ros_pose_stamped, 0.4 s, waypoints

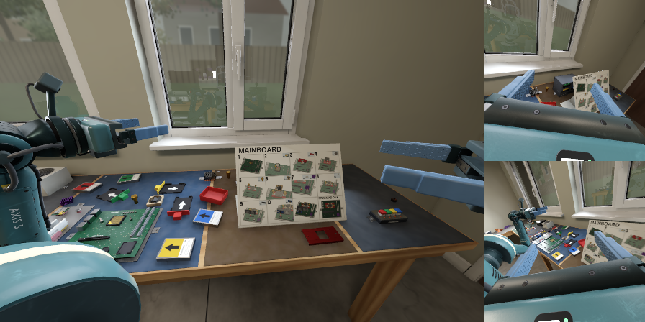R 392 -40 386, 14 99 -7, 99 -14 -1, 110. L 334 429 390, 100 -5 -7, -5 -100 -2, 110. Base. Head 29 26. Camera 110 45 482, 79 44 -43, 49 -87 0
right_pose: {position: {x: 0.3916, y: -0.0405, z: 0.3864}, orientation: {x: -0.555, y: -0.476, z: -0.513, w: 0.449}}
right_gripper: {position: 0.1100}
left_pose: {position: {x: 0.3339, y: 0.4293, z: 0.3898}, orientation: {x: 0.731, y: -0.022, z: 0.682, w: 0.010}}
left_gripper: {position: 0.1100}
base: {forward: 0.0000, left: 0.0000, turn_left: 0.000}
head: {pan: 0.508, tilt: 0.449}

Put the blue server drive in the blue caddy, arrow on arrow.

right_pose: {position: {x: 0.3917, y: -0.0406, z: 0.3865}, orientation: {x: -0.555, y: -0.476, z: -0.513, w: 0.449}}
left_pose: {position: {x: 0.3340, y: 0.4290, z: 0.3898}, orientation: {x: 0.731, y: -0.022, z: 0.682, w: 0.010}}
base: {forward: 0.0160, left: 0.0370, turn_left: -0.232}
